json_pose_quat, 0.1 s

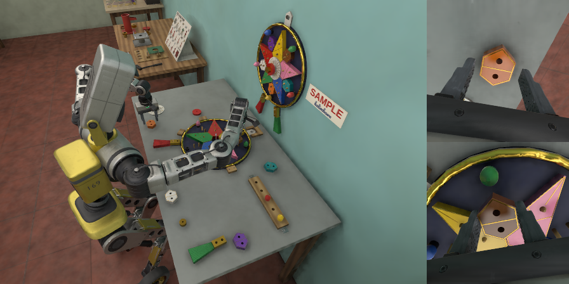R 590 -175 56, 0 0 -100, -84 -54 0, 47. L 351 266 43, 0 0 -100, -95 30 0, 61. Base. Camera -96 -746 900, 48 53 -70, 74 -67 0
{"right": {"position": [0.590, -0.175, 0.056], "rotation": [0.002, -0.876, 0.482, -0.001], "gripper": 0.047}, "left": {"position": [0.351, 0.266, 0.043], "rotation": [0.000, 0.590, -0.808, -0.002], "gripper": 0.061}, "base": [0.000, 0.000, 0.000]}

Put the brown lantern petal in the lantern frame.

{"right": {"position": [0.591, -0.176, 0.054], "rotation": [0.002, -0.877, 0.481, 0.000], "gripper": 0.037}, "left": {"position": [0.350, 0.266, 0.041]}}
